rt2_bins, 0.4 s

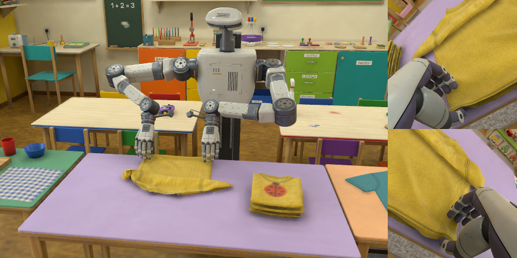R 436 -320 25, 4 0 -100, 100 0 4, 36, tips 15 21 124, 21 72 125, 4 72 125, -12 72 121, -28 74 109. L 436 -61 26, 3 0 -100, -100 0 -3, 36, tips 15 -21 124, 21 -72 126, 4 -72 125, -13 -72 121, -28 -74 109. Camera 1933 89 752, -92 -13 -37, -13 99 -1

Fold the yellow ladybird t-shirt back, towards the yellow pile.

0 128 128 137 128 128 128 121 128 123 128 128 134 128 128 134 128 128 134 127 128 133 128 128 129 136 128 128 128 122 128 133 128 128 122 128 128 122 128 128 121 128 128 122 128
